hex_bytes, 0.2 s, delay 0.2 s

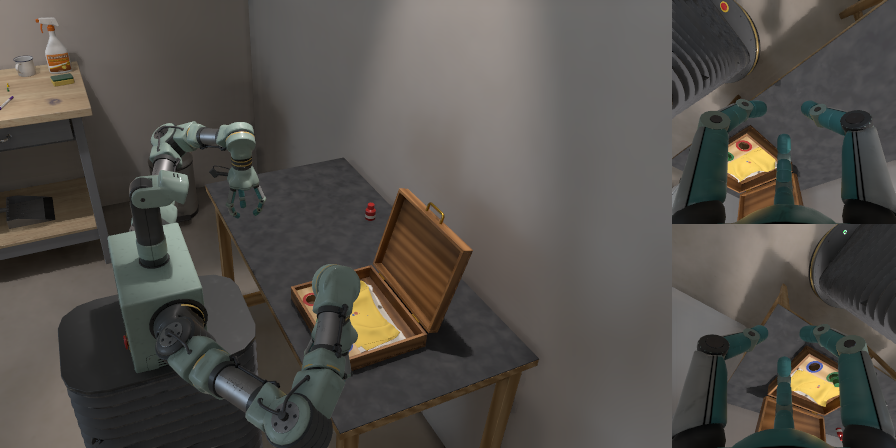R 21 997 903, 0 100 0, -48 0 88, 42, tips 0 -29 147, 25 15 147, -25 15 147. L -247 996 1527, 0 100 0, -32 0 95, 46, tips 0 31 147, 27 -15 147, -27 -16 147. Base. Camera 1217, 1 56 83, 100 -3 0

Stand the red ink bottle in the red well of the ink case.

8068067FC800800800B42800800800800800800800800800807805800800800800AD68008008008008008008008008007DC8D6756
